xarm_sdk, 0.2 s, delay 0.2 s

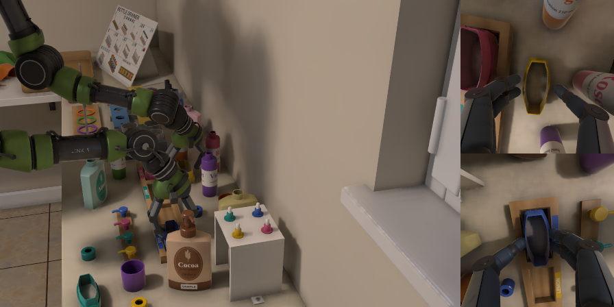R 450 -208 45, -5 -14 -99, -100 2 4, 32, tips 0 -25 145, 12 24 147, -12 25 146. L 549 113 38, -3 21 -98, 100 8 -1, 52, tips 0 35 145, 12 -34 146, -12 -34 147. Base. Camera 281 -1305 812, 25 86 -45, 96 -27 0
right.set_servo_cartesian([450.2, -208.1, 44.8, 177.5, -8.1, -91.0])
right.set_gripper_position(219)
right.move_thumb(0.0, -24.8, 144.7)
right.move_index(11.5, 24.4, 146.5)
right.move_middle(-11.5, 24.9, 146.1)
left.set_servo_cartesian([548.5, 113.3, 37.7, -179.2, -12.3, 94.2])
left.set_gripper_position(351)
left.move_thumb(0.0, 35.2, 145.4)
left.move_index(11.5, -34.1, 146.5)
left.move_middle(-11.5, -33.9, 146.5)
base.move(0.0, 0.0, 0.0)

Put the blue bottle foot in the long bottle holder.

right.set_servo_cartesian([450.4, -208.2, 43.5, 177.5, -8.2, -91.0])
right.set_gripper_position(120)
right.move_thumb(0.0, -17.8, 143.7)
right.move_index(11.5, 16.4, 144.5)
right.move_middle(-11.5, 20.0, 145.1)
left.set_servo_cartesian([548.9, 113.2, 37.7, -179.2, -12.3, 94.2])
left.set_gripper_position(313)
left.move_thumb(0.0, 31.2, 145.3)
left.move_index(11.5, -30.1, 146.5)
left.move_middle(-11.5, -29.9, 146.5)
base.move(0.2, -0.1, 0.0)
